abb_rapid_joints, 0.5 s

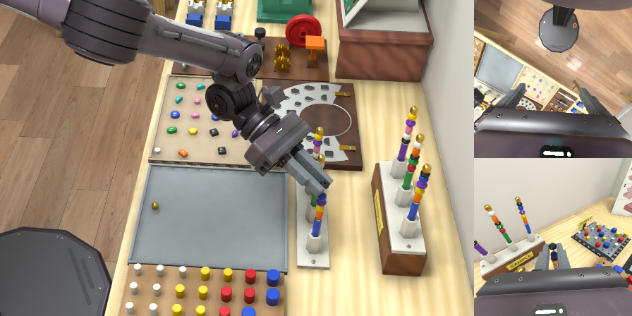R joints 89 59 -125 86 -60 -65 5, 534 -569 163, 39 -83 -39, -90 -43 2, 14. L joints 155 7 -109 116 -46 53 -150, 304 -52 413, 0 0 -100, 0 100 0, 110. Torso joints 856. Base. Camera 85 -1170 922, 32 65 -69, 90 -43 2
T_ROB_R: MoveAbsJ [89.3,58.9,-125.3,86.2,-60.0,-65.2,5.4], vmax, fine, tool0;
T_ROB_R: g_MoveTo 14.2;
T_ROB_L: MoveAbsJ [155.2,6.9,-108.6,115.8,-46.0,52.9,-150.2], vmax, fine, tool0;
T_ROB_L: g_MoveTo 110.0;
Set_torso [856.3];
Set_base [0.0,0.0,0.0];

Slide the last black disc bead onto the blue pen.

T_ROB_R: MoveAbsJ [88.8,58.5,-125.4,85.6,-59.5,-65.0,5.4], vmax, fine, tool0;
T_ROB_R: g_MoveTo 9.9;
